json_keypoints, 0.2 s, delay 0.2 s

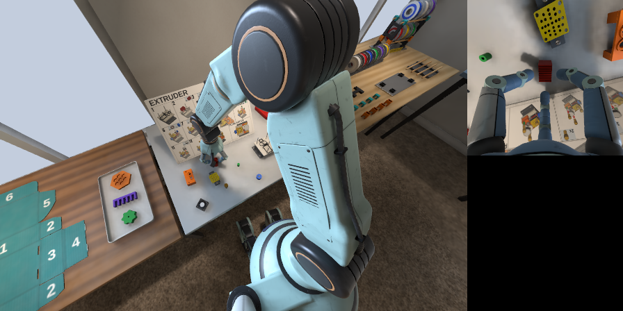R 384 174 825, 0 0 -100, 64 77 0, 43, tips 0 -29 147, 26 15 146, -26 15 146. Base. Head -17 61. Camera 37 190 1450, 46 -14 -88, -30 -95 0
{"arm": {"points": [383.3, 173.3, 944.8, 363.5, 149.3, 824.7, 404.0, 197.8, 825.0], "thumb": [0.0, -29.4, 146.5], "index": [25.9, 14.5, 146.4], "middle": [-25.9, 14.5, 146.4]}, "base": [0.0, 0.0, 0.000], "head": [-0.304, 1.066]}

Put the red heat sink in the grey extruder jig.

{"arm": {"points": [383.5, 173.4, 924.2, 364.6, 149.0, 803.9, 405.5, 197.9, 804.4], "thumb": [0.0, -29.6, 146.6], "index": [26.3, 14.6, 146.5], "middle": [-26.3, 14.6, 146.5]}}
